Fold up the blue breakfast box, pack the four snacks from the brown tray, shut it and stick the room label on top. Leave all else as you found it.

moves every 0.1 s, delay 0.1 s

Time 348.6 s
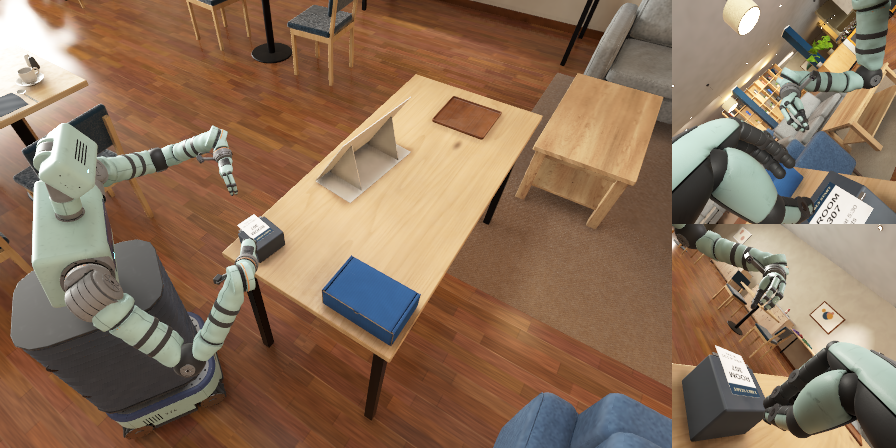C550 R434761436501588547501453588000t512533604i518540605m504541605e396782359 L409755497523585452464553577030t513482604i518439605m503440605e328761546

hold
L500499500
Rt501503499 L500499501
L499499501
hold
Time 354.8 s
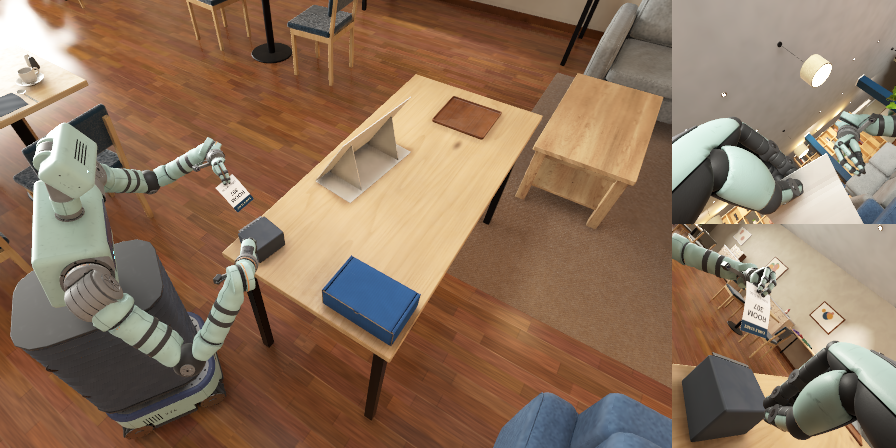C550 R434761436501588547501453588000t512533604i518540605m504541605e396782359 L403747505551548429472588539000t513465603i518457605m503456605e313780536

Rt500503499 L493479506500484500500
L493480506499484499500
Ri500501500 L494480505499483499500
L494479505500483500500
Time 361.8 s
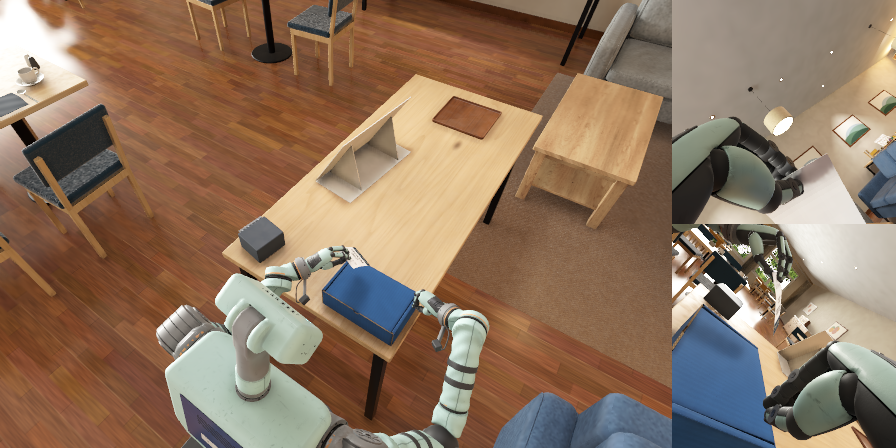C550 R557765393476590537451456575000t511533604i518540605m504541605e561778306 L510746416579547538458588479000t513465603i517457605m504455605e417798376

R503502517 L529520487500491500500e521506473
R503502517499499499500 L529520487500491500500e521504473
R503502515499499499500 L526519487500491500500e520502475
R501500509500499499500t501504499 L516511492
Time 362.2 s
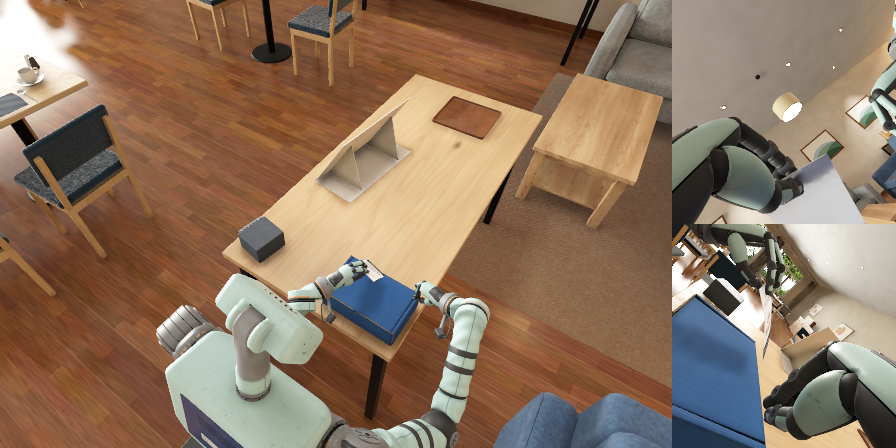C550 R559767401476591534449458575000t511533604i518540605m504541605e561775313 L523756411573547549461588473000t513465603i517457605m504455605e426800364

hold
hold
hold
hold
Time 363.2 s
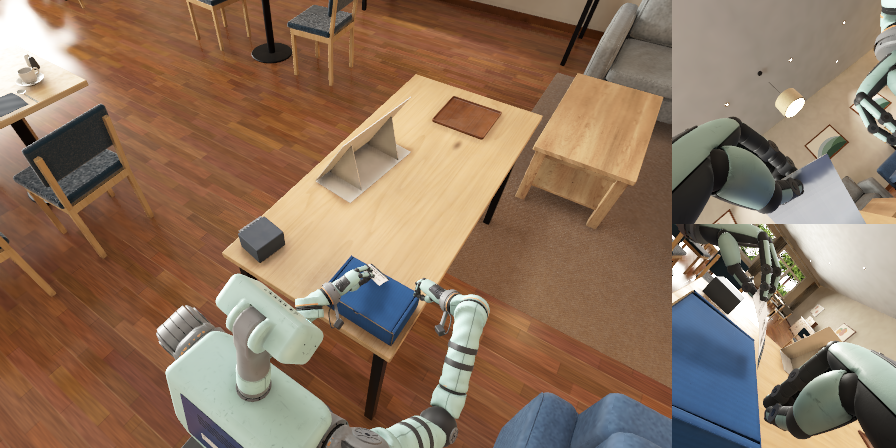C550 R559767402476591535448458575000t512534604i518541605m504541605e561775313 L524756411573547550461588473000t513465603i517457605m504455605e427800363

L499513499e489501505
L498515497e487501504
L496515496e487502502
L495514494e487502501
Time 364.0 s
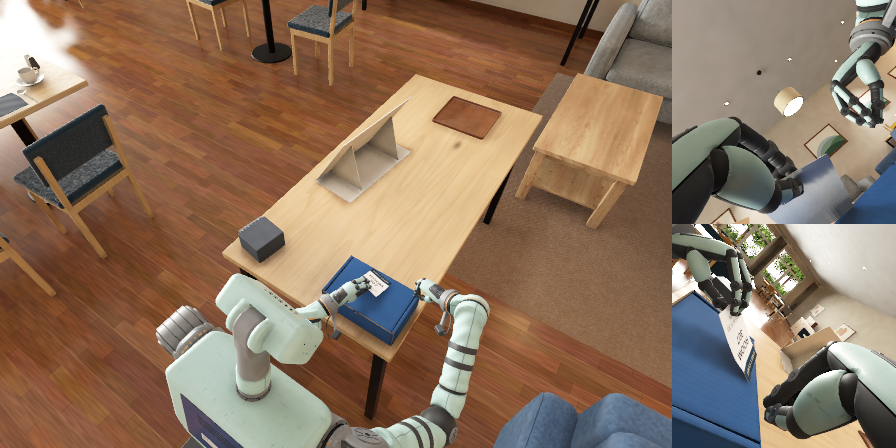C550 R559767402476591535448458575000t512534604i518541605m504541605e560774313 L521770407573547550461588473000t513465603i517457605m504455605e416801361

L495514493e494502486
Ri499499499 L496514494e495502486
L496513495e496501488
R499498500 L497507497e498500494
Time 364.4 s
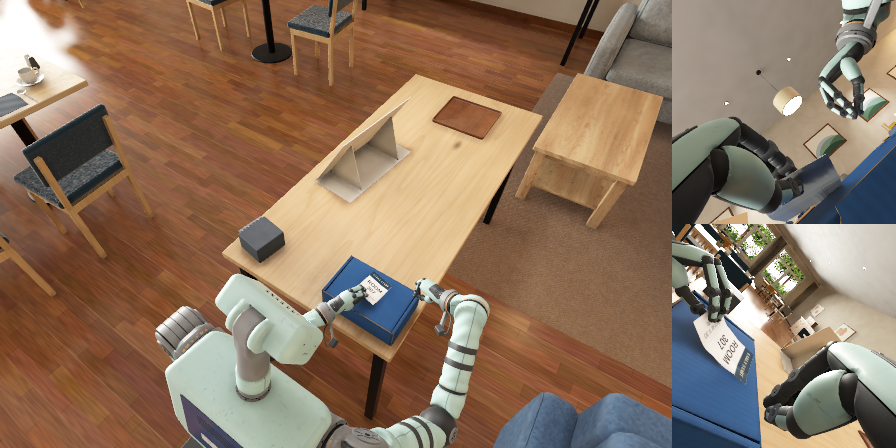C550 R559767402476591535448458575000t512533604i518540605m504541605e560774313 L520776404573547550461588473000t513465603i517457605m504455605e413802355

Le500500499
hold
L499499500
R497499501i501501500
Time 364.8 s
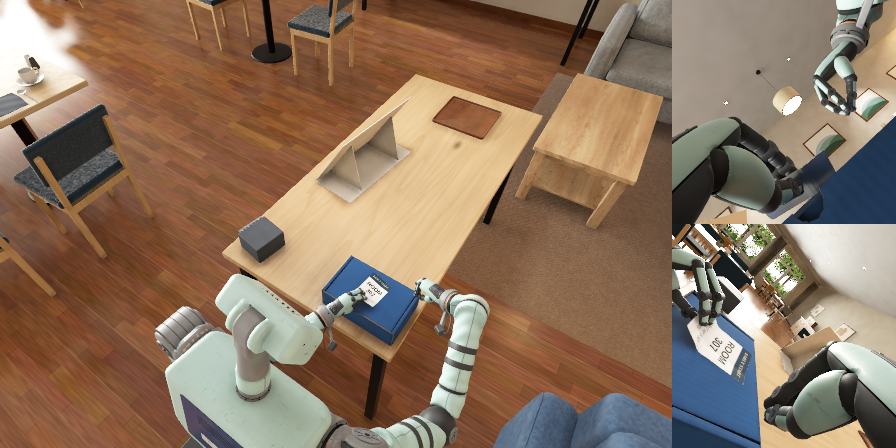C550 R559767402476591535448458575000t511533604i517540605m504541605e560774313 L520777404573547550461588473000t513465603i517457605m504455605e413802354

R487502508
R477505516e485506514
R473506519i500501500e482506516
R472506520e482505515
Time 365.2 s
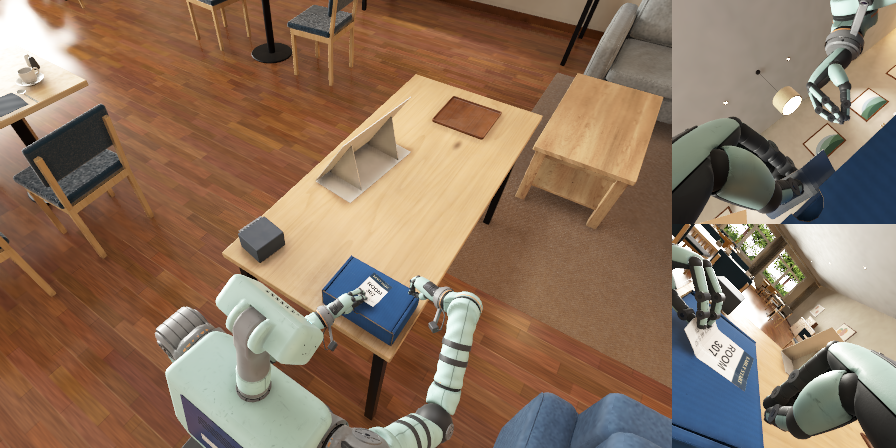C550 R551769408476591535448458575000t511533604i518540605m504541605e555776318 L520777404573547550461588473000t513465603i517457605m504455605e413802354

R472506519t501503499
R472507519
R473509518
R475511517
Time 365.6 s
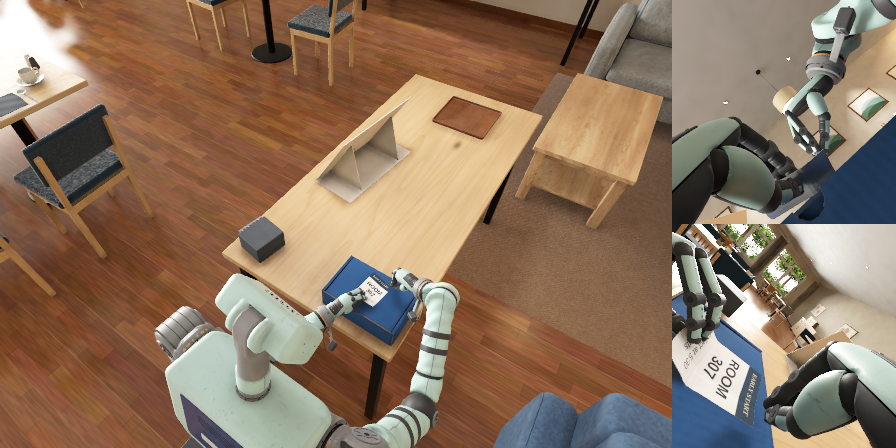C550 R540773416476591534448458575000t511533604i518540605m504541605e548778324 L519777404573547550461588473000t513465603i517457605m504455605e413802354

R480511513
R486511508e497501501
R493509503e502501497
R498508499t501505498i500500499m500498499
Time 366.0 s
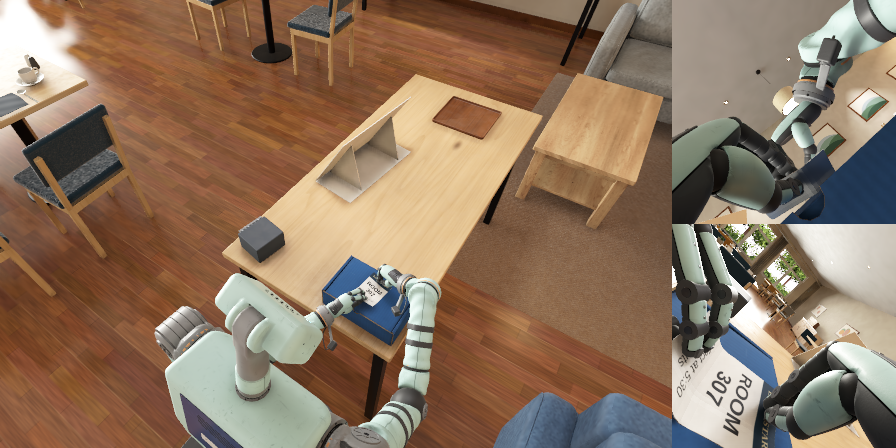C550 R533778421476591535448458575000t511534604i518540605m504541605e546778326 L519777404573547550461588473000t513465603i517456605m504456605e413802354

R497507495t502510496i500496498m500496498
R493506492t502512495i499493496m500495497
R491505490t503511496i499493496
R492505488
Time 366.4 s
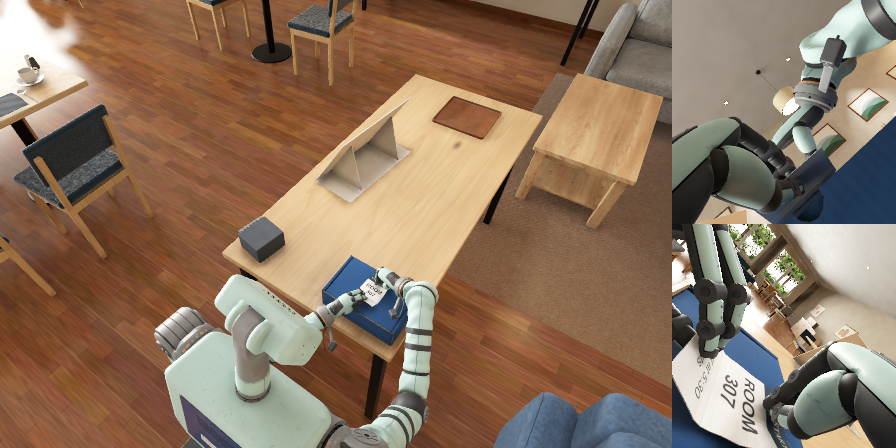C550 R530779419476590535449457574000t510538602i518537603m503543605e545781323 L519777404573547550461588473000t514465604i517456605m504457604e413802354

R492505488
R492505488t504510496
R492505488
R492505489
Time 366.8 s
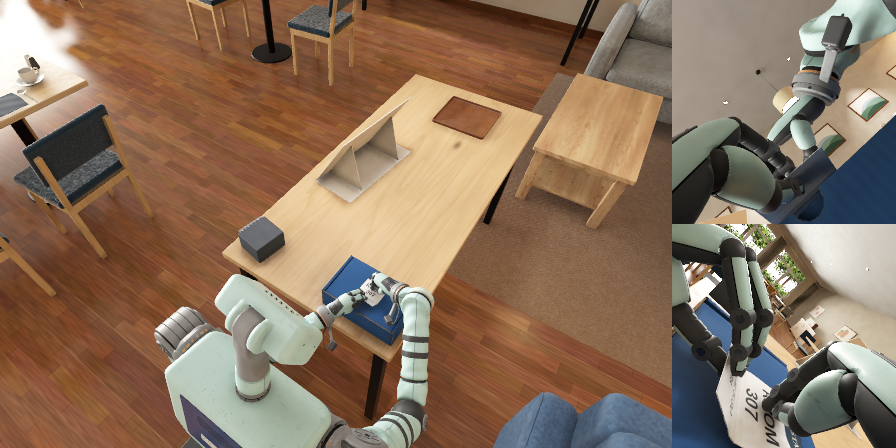C550 R528779414476590536449457574000t511540601i519538604m503543605e545784319 L519777404573547550461588473000t514465604i517456605m504457604e413802354

R494505493
Rt503510497i497494497
hold
hold
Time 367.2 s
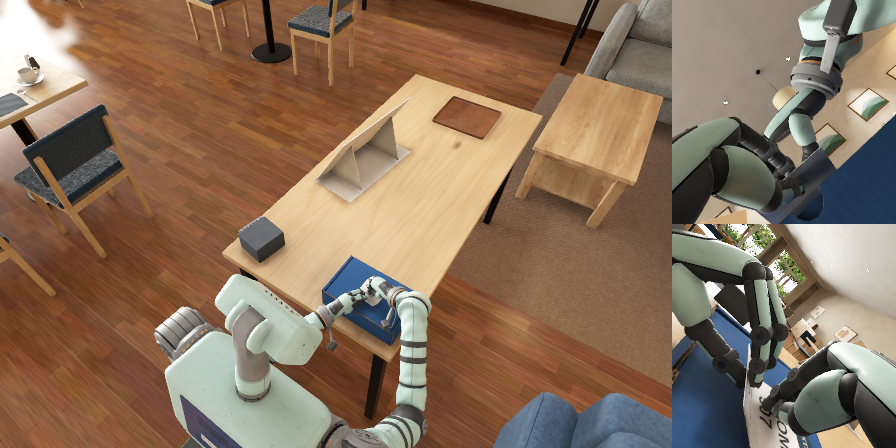C550 R526779412476590536448457574000t510541602i516538604m503544605e544785318 L519777404573547550461588473000t514465604i517456605m504457604e413802354

Ri500493497 Lt501493497i500507497m500500499
R499505499 Lt500497499i500502499m500501500
Lt500501500i500499500m500499500
Lt500501500i500499500
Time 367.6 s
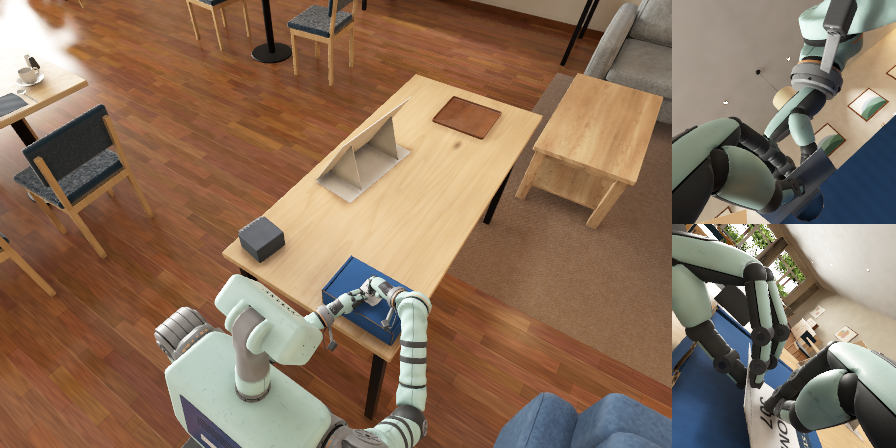C550 R526779412476590536448457574000t510541602i517538604m503544605e545785318 L520777404573547550461588473000t514466604i518456605m504457604e413802354

Lt500502500i500498500m500497500
Lt500503500i500497500m500497500
Lt500506500i500493500m500493500
Lt499509500i500493500m500492500
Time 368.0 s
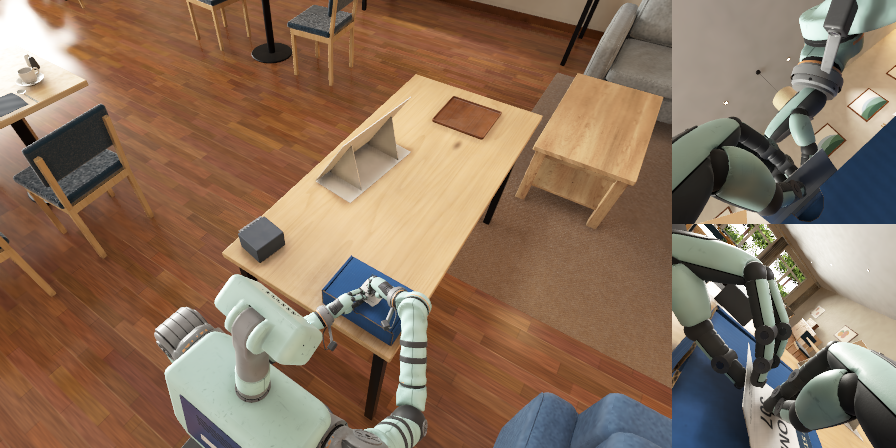C550 R526779412476590536448457574000t510541602i517538604m503544605e545785318 L519777404573547550461588473002t514469604i518453605m504454604e413802354

Lt499509500m500494501
Lt498508500
Lt498506501
Lm500499500
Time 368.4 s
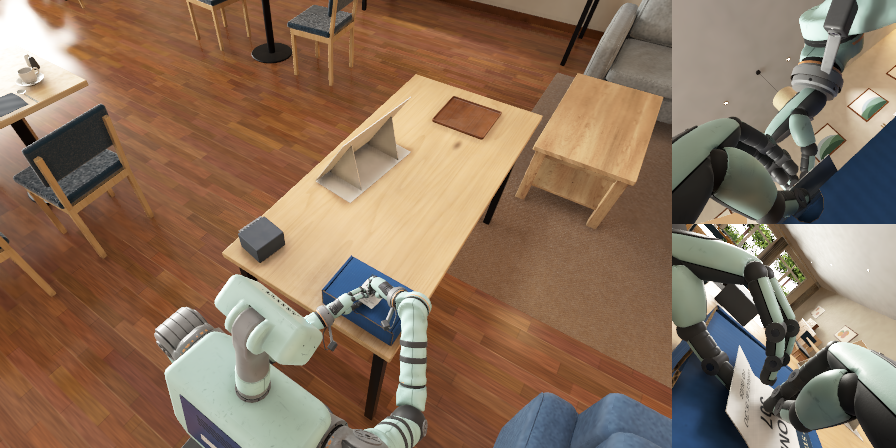C550 R526779412476590536448457574000t510541602i517538604m503544605e544785318 L520777404573547550462588473016t514476604i518447605m504447605e413802354

Lt498505501
hold
Lt497505501
hold
L497499497
L495499495
L494498493
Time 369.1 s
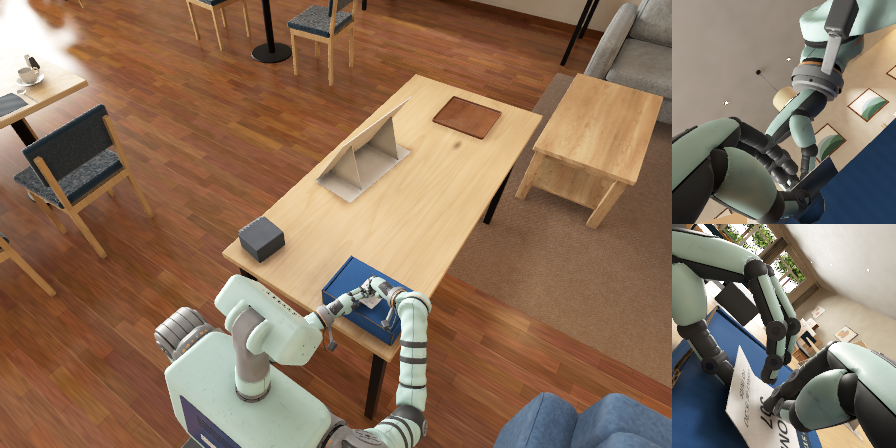C550 R526779412476590536448457574000t510541602i517538604m503544605e544785318 L519777403573547550461588473016t512475604i518447605m504446605e413802353

L493498492t498506501
Rt504509496 L493498492
L495498493t500504501
L494498494
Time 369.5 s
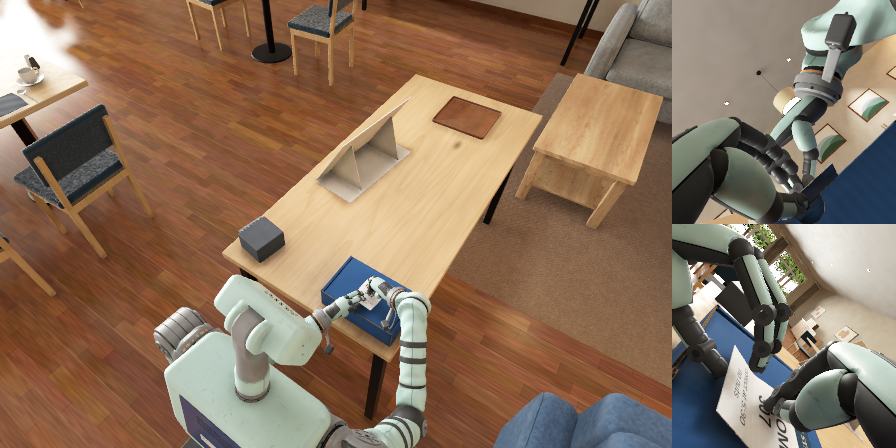C550 R526779412476590536448457574000t510541602i517538604m503544605e544785318 L516776400573547550461588473018t510478605i518447605m504446605e410802351

L491497495500501500500t501503500
L487494496500503500500t501502500
R499504499 L484491499500505500500t502503499i500497500m500497500
R497505495 L481491508t501505499i500491500m500491500
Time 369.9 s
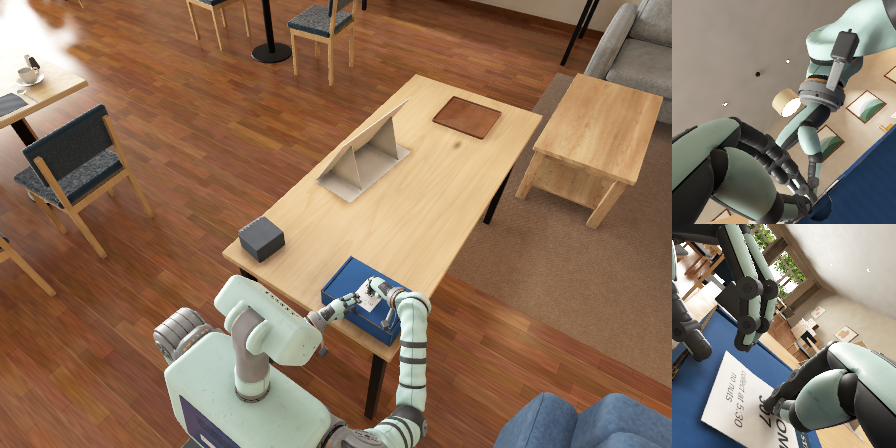C550 R526779412476590536448457574000t510541602i517538604m503544605e544785318 L511774398575547547460588475022t512481605i518446605m504446605e403802355

R494505491 L479492517t501510499i500486500m500486500
R491505488 L478492519501501500500t500510500i500486500m500486500
R491505488 L478491519
R492504488 L478491520e477490523
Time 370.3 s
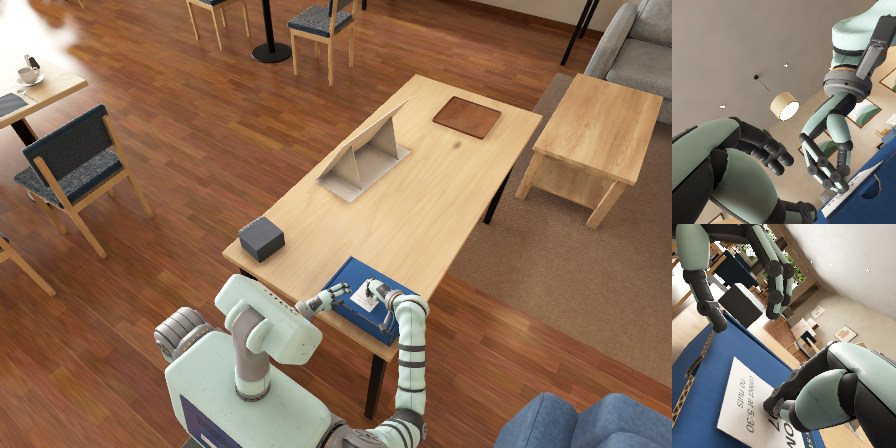C550 R523780409476590536448457574000t510541602i517538604m503545605e544787314 L503771405576547546459588476045t512490604i518432605m504432605e393799365

R492504488e493507492 L478492520
R492504488 L478492520
R493504489 L480492519500500500500
R495504493t504506498i499495498 L488495511
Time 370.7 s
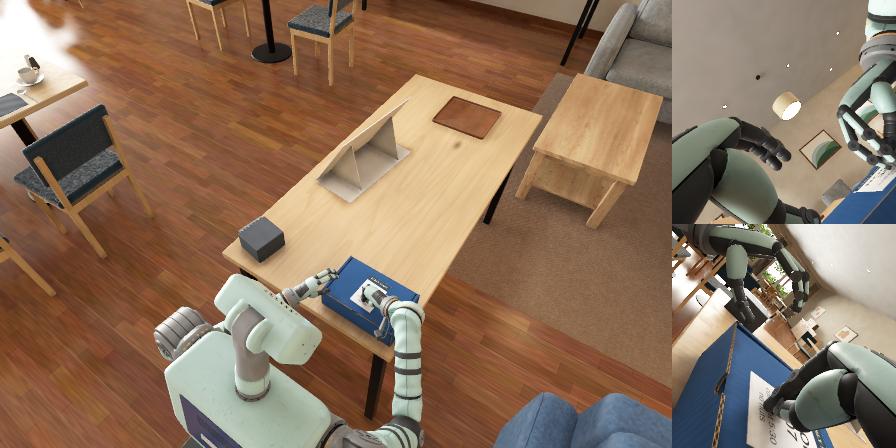C550 R520780404476590536448457574000t510541602i517538604m503545606e542789311 L492768416576547545459588476050t512492604i518430605m504429605e383794373

R498504496t503497501i501501500m501496499
Rt502496501
Rt503502499i500497499m501494498 L500499499500500500500
Rt504509496i499493497m501492497
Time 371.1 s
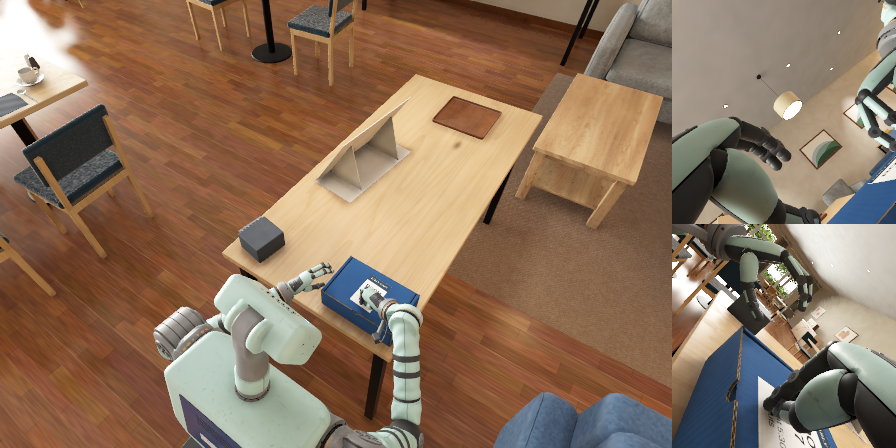C550 R519780403476590536448457574000t510540602i518538604m503545606e542789311 L491767417576547545459588476050t512492604i518430605m504429605e382793374

R500501499 L499498500
R503487497499501500500t503500500i499502501m500500499 L496496503
R509472494500501501500t502481503i500518503m500514501 L492493507
R521470486501502501500t502471503i500531502m500522500 L490491508
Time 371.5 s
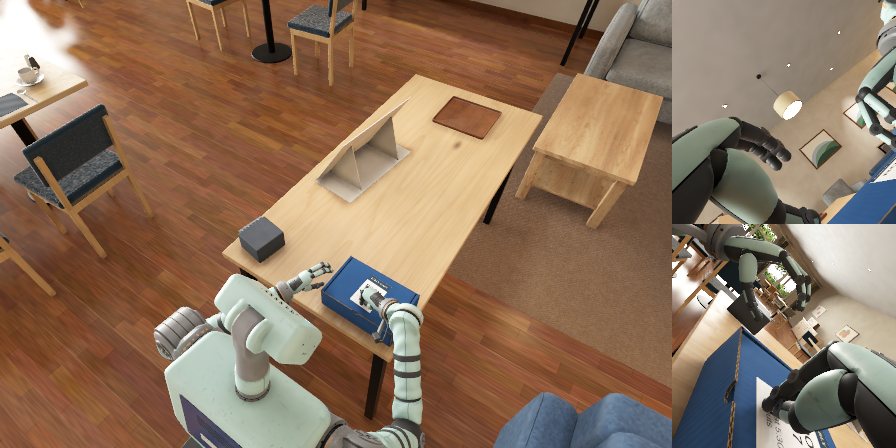C550 R521774402476590536449457575000t510538602i518540605m503547606e546787311 L489766419576547545459588476050t512492604i518430605m504429605e380791375

R532477480502504501500i501527501m500523500e518494486 L490492507
R537482477503504502500t501481500i499518499m500515499e516497481 L491492507
R537483477503504502500i499508499e517495480 L491492508
R537484477502504502500e517494480 L490492509
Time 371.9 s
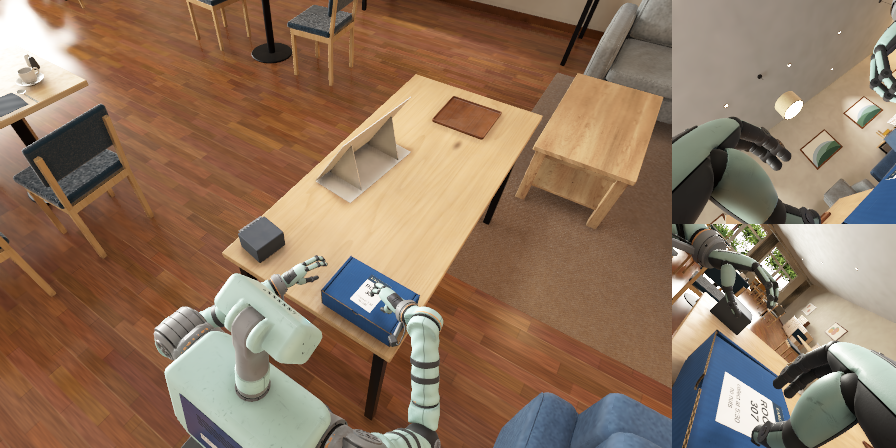C550 R534766394476589540454454576045t513511605i518568606m503569606e554784304 L486763422576547545459588476050t512492604i518430605m504429605e376788379

R538484477502504501500e516493480 L490492508
R537483477503504501500e516492480 L490492508
R537483477503505502500e515492481 L490492508
R537484478502505502500e513491482 L490492508
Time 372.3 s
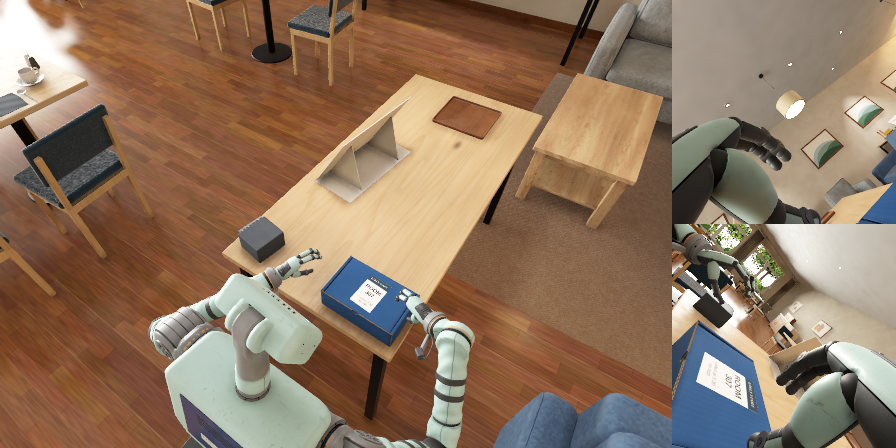C550 R553758383477586546461449577050t513508604i518570606m503571605e561781294 L481760426576547545459588476050t512492604i518430605m504429605e371783382

R534485479502504501500e511491485 L491492507
R520490487 L495495504
R506496496 L498498501500500499500
hold
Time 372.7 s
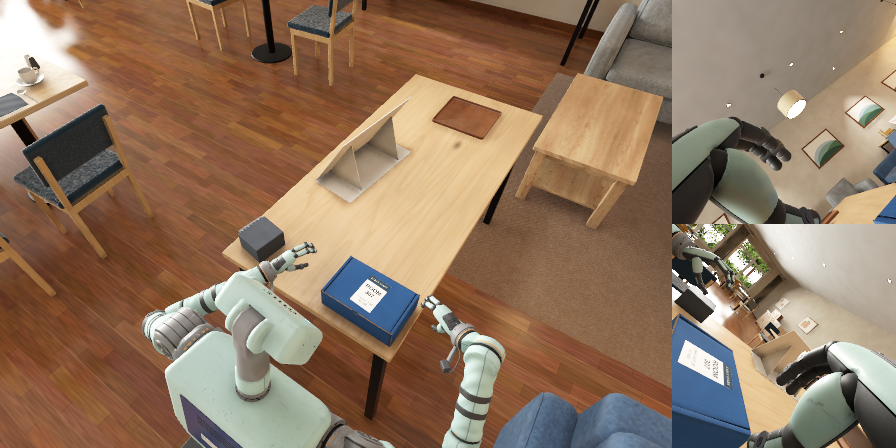C550 R563754377478585548465447577050t513508604i518570606m503571605e564778290 L479758429576547545459588476050t512492604i518430605m504429605e369781383

hold
hold
hold
L500499498
hold
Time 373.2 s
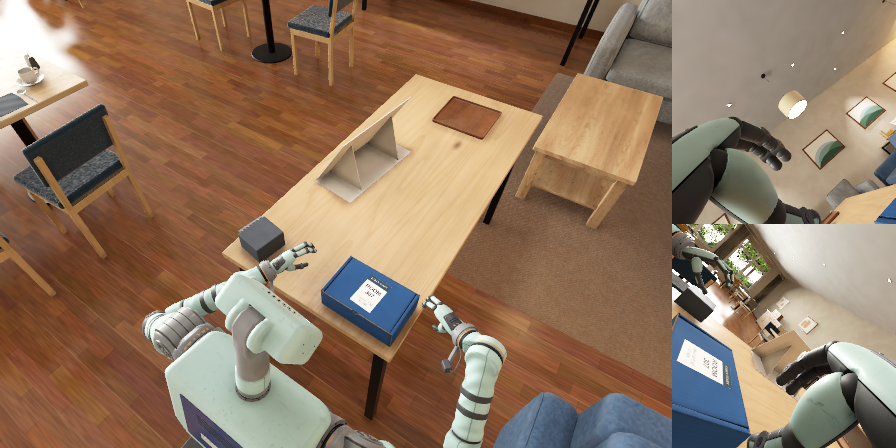C550 R563754377478585548465447577050t513508604i518570606m503571605e564778290 L479758429576547545460588476050t512492604i518430605m504429605e369781383

hold
L500499499
hold
hold
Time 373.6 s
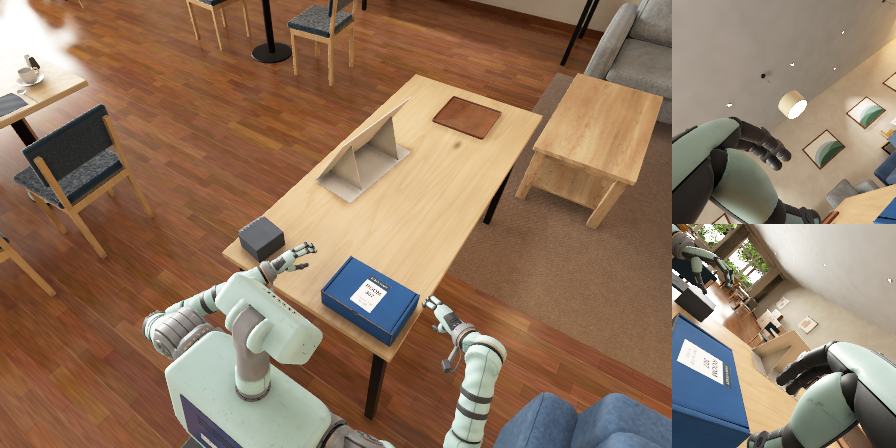C550 R563754377478585548465447577050t513508604i518570606m503571605e564778290 L479758429576547545460588476050t512492604i518430605m504429605e369781383

hold
hold
hold
hold
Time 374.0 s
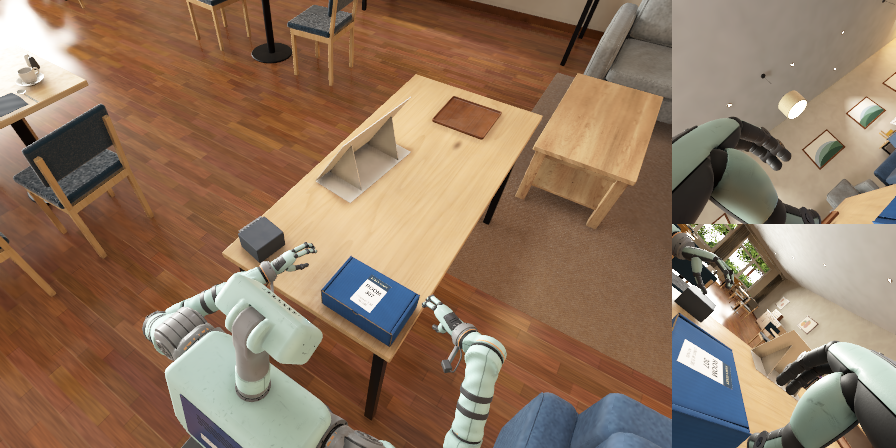C550 R563754377478585548465447577050t513508604i518570606m503571605e564778290 L479758429576547545460588476050t512492604i518430605m504429605e369781383

done
